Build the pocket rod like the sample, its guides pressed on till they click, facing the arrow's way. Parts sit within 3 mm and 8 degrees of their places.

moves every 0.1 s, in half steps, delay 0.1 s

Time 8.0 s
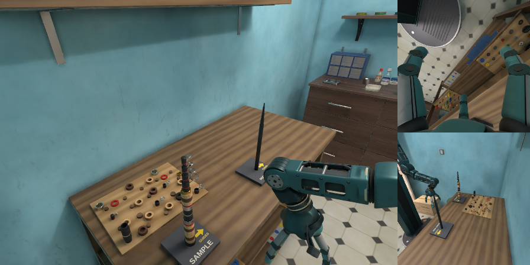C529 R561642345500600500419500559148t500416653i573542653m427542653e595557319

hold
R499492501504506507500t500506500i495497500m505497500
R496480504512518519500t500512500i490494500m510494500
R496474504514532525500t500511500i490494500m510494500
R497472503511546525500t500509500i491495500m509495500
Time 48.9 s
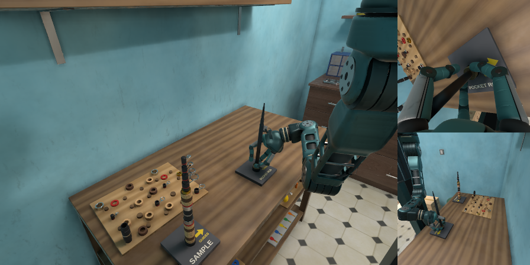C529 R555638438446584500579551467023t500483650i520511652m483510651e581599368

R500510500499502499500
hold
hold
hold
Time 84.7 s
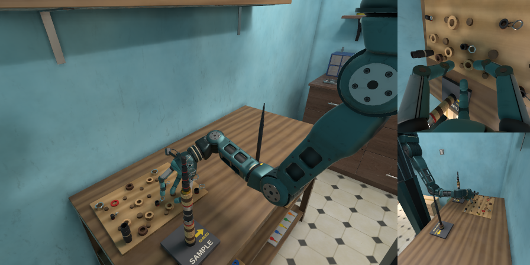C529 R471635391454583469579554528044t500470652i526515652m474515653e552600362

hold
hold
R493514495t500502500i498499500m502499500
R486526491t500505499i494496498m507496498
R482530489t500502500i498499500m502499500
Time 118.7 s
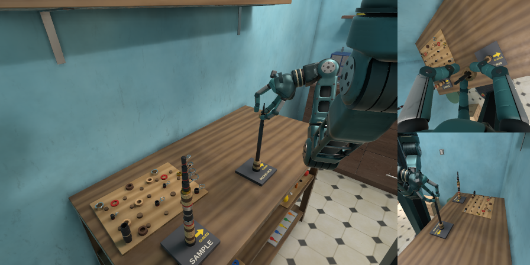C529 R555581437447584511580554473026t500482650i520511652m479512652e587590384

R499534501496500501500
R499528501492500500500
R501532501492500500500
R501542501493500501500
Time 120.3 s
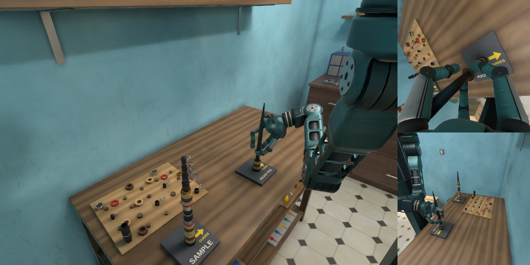C529 R555622438446584501579551467026t500482650i520511652m480512652e582598370

R501538499
R500526497
R500514500
hold
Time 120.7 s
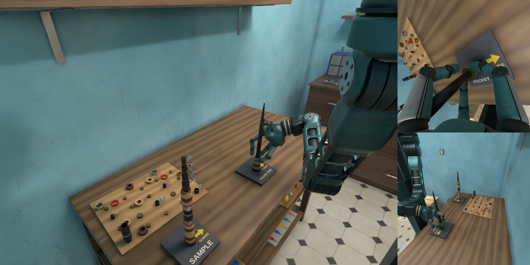C529 R555630438446584501579551467026t500482650i520511652m480512652e582599368

hold
hold
hold
hold
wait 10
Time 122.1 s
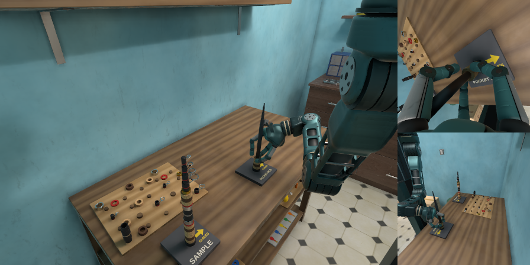C529 R555630438446584501579551467026t500482650i520511652m480512652e582599368

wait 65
R499498499t500497500i496498498m504498498
Rt500492502i502501500m499501500
R500496500t500489502i506503501m495503500
R506488500t500490502i506503501m494503501
R514478504i505503500m495503500
R526466508
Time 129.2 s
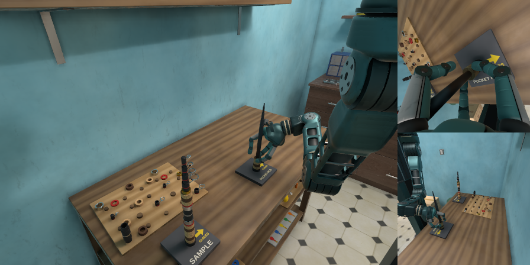C529 R555628438446584501579551467039t500472652i524514652m476514652e582599369

R535458512i501500500m499500500
R542454516t500501500
R543452518503502497500t500501500
R541448525512504495500
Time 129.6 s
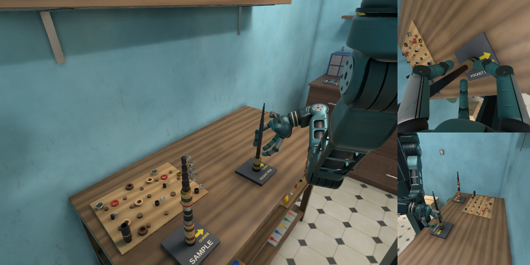C529 R562620440446584501579551467045t500469653i527515652m473515653e586596373

R534442534520508493500
R520432544525508491500
R506420551529506490500
R486416553530506492500
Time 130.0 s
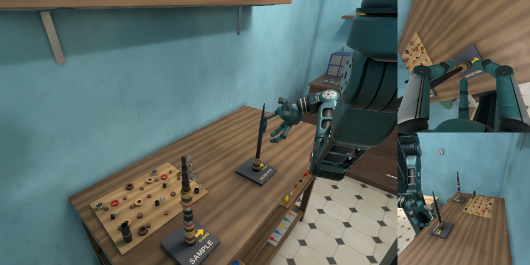C529 R570607448451586515580551470044t500470653i526515653m474515653e589593378

R465416551530506494500
R445420544530504497500
R430426536527502500500
R418438528522500504500
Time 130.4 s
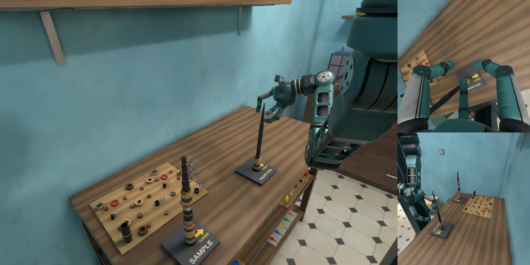C529 R561587460456581538582554480044t500470653i526515653m474515653e585589385

R407448519518498508500
R400460509515496511500
R398470500512496511500
R396484492508496512500
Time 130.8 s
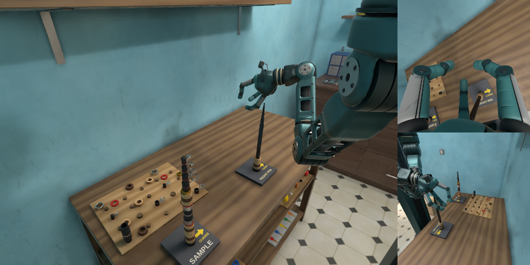C529 R544577464452574546579559487044t500470653i526515653m474515653e579589387

R395492485504494513500
R394502477499492514500
R395512473498492513500
R398522468494494511500
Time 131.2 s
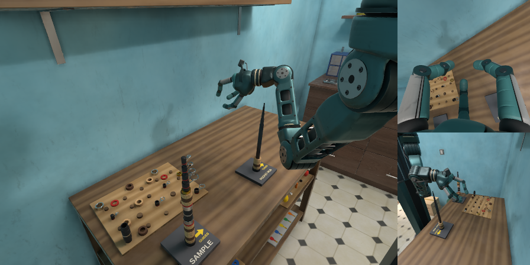C529 R517575460442568545574567493044t500470653i526515653m474515653e567592383

R401526462492494510500
R404532460491494511500
R406534458490494509500
R409540456490494507500
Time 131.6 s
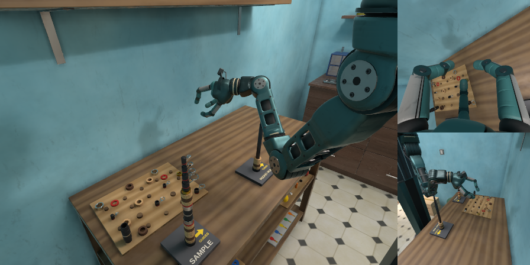C529 R498580453436566540569572492044t500470653i526515653m474515653e561594378

R412544453488494505500
R416546452487494504500
R416548452487496504500
R418552450489496502500
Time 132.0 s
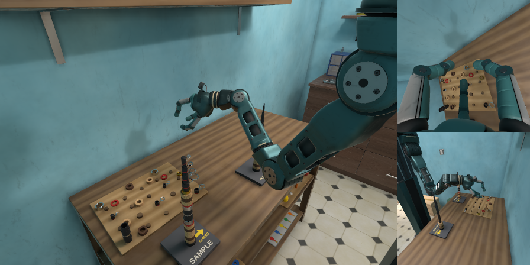C529 R479589443432567531567573488044t500470653i526515653m474515653e555596372

R419554449487496501500
R420554450487496498500
R422556452489496497500
R422556452489496497500
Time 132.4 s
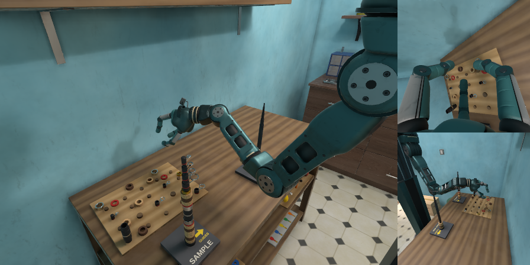C529 R461601432432570522568572483044t500470653i526515653m474515653e549597367

R422556452488496495500
R422556455486494491500
R424556461488494487500
R432548470488494487500
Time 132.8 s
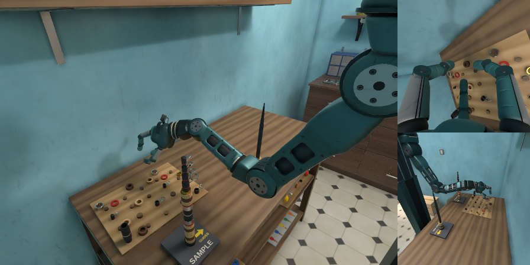C529 R444614421435574513572567479044t500470653i526515653m474515653e541595365

R442538477488494487500
R454528485489494488500
R466520493492496488500
R482510498496498493500
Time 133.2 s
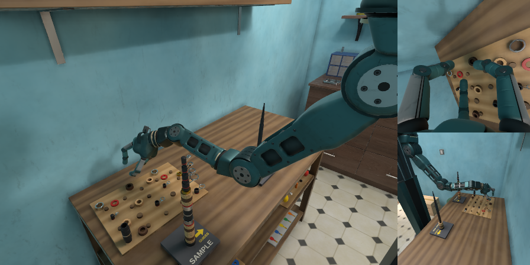C529 R431623416442581503579557477044t500470653i526515653m474515653e530587369

R494502500
hold
hold
R500502500
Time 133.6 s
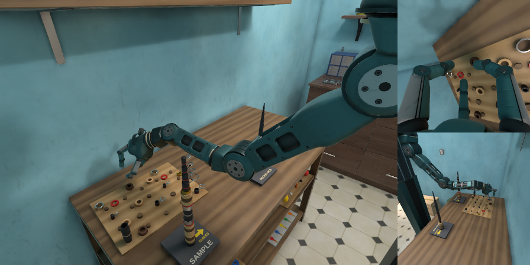C529 R428625415445583501581554477044t500470653i526515653m474515653e527585370

R500512500e501510501
R500526500e501526501
R500538500e501538501
R500542500e500540503
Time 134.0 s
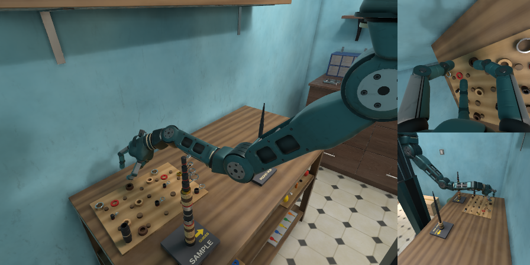C529 R428628415445583501581554477044t500470653i526515653m474515653e527587370

R500534500e500538503
R500518500e500524503
hold
hold
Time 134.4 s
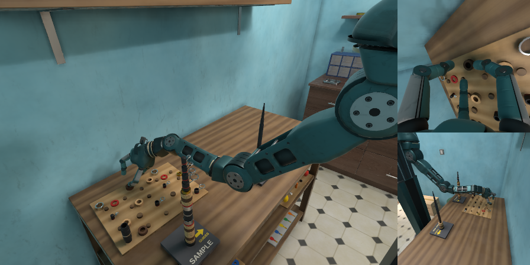C529 R428635415445583501581554477044t500470653i526515653m474515653e527595370

hold
hold
hold
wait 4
R492512500
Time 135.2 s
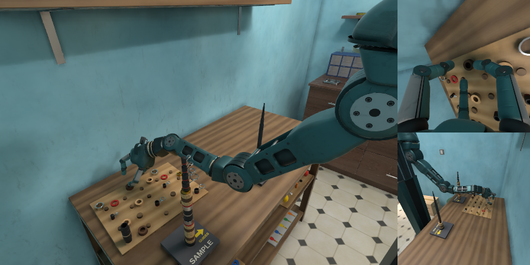C529 R428635415445583501581554477044t500470653i526515653m474515653e527595370

R483524499
R480530499
R480530499499498501500
R483526499
